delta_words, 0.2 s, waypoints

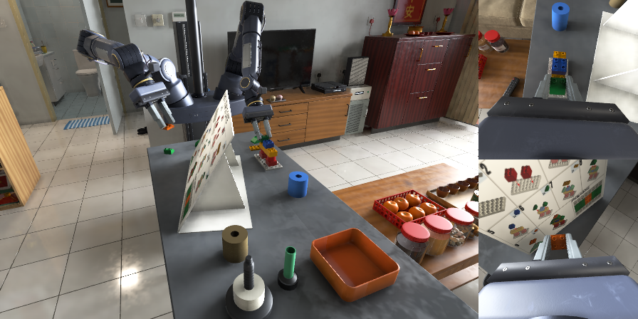R -234 281 794, 47 83 -28, -50 -1 -87, 31. L 87 393 933, 22 69 -69, -95 0 -31, 30. Base. Camera 483, -1 47 88, 100 2 0

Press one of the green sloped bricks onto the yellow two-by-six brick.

R right 0 close 30 L down 4 tipaway 0 close 30
